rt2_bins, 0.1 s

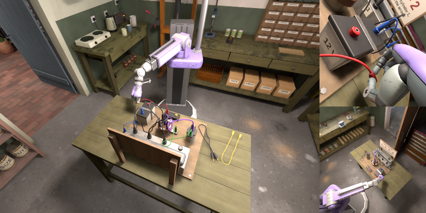R 596 -306 944, 11 -18 -98, 99 12 9, 0, tips 18 36 104, 19 59 104, 7 33 77, -8 29 69, -17 31 61. Base. Camera 1401 -17 1762, -69 -10 -72, -12 99 -2

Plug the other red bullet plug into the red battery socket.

0 129 132 133 141 130 124 255 128 128 128 128 128 128 128 128 128 128 128 128 128 128 128 128 128 128
